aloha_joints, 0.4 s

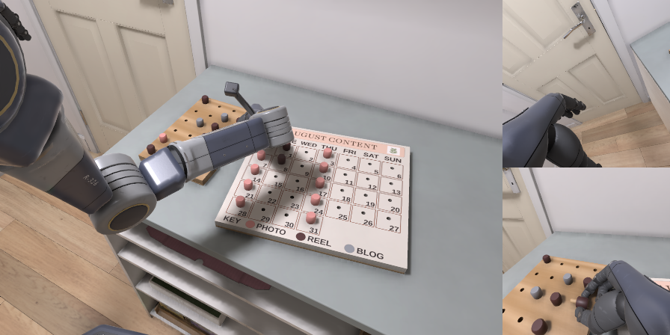R joints 3 27 41 59 37 -66 -27, 584 -271 792, 15 66 -73, 97 -22 0, 5, tips 15 33 124, 15 62 125, 7 44 69, -10 40 61, -21 40 55. L joints 4 31 -2 108 2 -103 -1, 514 207 1006, 0 0 -100, -100 0 0, 96, tips 15 12 123, 21 -106 124, 4 -106 125, -13 -107 122, -28 -104 102. Torso joints 619. Base. Camera -80 -486 1353, 69 18 -70, 23 -97 -3
[0.066, 0.548, -0.032, 1.889, 0.038, -1.791, -0.012, 1.00, 0.015, 0.012, 0.123, 0.021, -0.106, 0.124, 0.004, -0.106, 0.125, -0.013, -0.107, 0.122, -0.028, -0.104, 0.102, 0.059, 0.476, 0.714, 1.025, 0.652, -1.150, -0.476, 0.06, 0.015, 0.033, 0.124, 0.015, 0.062, 0.125, 0.007, 0.044, 0.069, -0.010, 0.040, 0.061, -0.021, 0.040, 0.055, 0.619, 0.000, 0.000, 0.000]

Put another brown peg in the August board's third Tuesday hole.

[0.066, 0.548, -0.032, 1.889, 0.038, -1.791, -0.012, 1.00, 0.015, 0.012, 0.123, 0.021, -0.106, 0.124, 0.004, -0.106, 0.125, -0.013, -0.107, 0.122, -0.028, -0.104, 0.102, 0.054, 0.475, 0.711, 1.050, 0.647, -1.164, -0.455, 0.00, 0.016, 0.040, 0.122, 0.016, 0.054, 0.123, 0.007, 0.044, 0.065, -0.010, 0.041, 0.058, -0.021, 0.041, 0.053, 0.619, 0.000, 0.000, 0.000]
